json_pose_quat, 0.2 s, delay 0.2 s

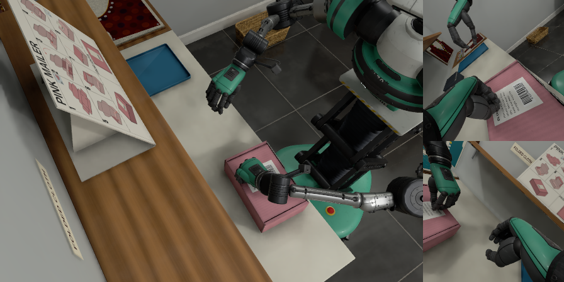R 497 -233 988, 26 6 -96, 93 26 27, 20, tips 15 29 124, 21 64 125, 4 64 125, -12 65 122, -27 68 109. L 529 -12 892, -3 -7 -100, 7 99 -7, 0, tips 16 -41 124, 21 -52 126, 4 -50 125, -13 -51 122, -27 -53 109. Base. Camera 893 296 1884, -28 -43 -86, -84 54 1
{"right": {"position": [0.497, -0.233, 0.988], "rotation": [0.086, 0.601, 0.788, 0.106], "gripper": 0.020, "thumb": [0.015, 0.029, 0.124], "index": [0.021, 0.064, 0.125], "middle": [0.004, 0.064, 0.125], "ring": [-0.012, 0.065, 0.122], "little": [-0.027, 0.068, 0.109]}, "left": {"position": [0.529, -0.012, 0.892], "rotation": [0.016, -0.035, -0.999, 0.036], "gripper": 0.000, "thumb": [0.016, -0.041, 0.124], "index": [0.021, -0.052, 0.126], "middle": [0.004, -0.050, 0.125], "ring": [-0.013, -0.051, 0.122], "little": [-0.027, -0.053, 0.109]}, "base": [0.000, 0.000, 0.000]}

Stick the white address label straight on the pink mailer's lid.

{"right": {"position": [0.498, -0.233, 0.987], "rotation": [0.085, 0.601, 0.788, 0.106], "thumb": [0.014, 0.028, 0.124], "ring": [-0.012, 0.065, 0.121]}, "left": {"position": [0.530, -0.010, 0.901], "rotation": [0.015, -0.034, -0.999, 0.035], "thumb": [0.015, -0.042, 0.124], "index": [0.021, -0.049, 0.125], "middle": [0.004, -0.051, 0.125]}}
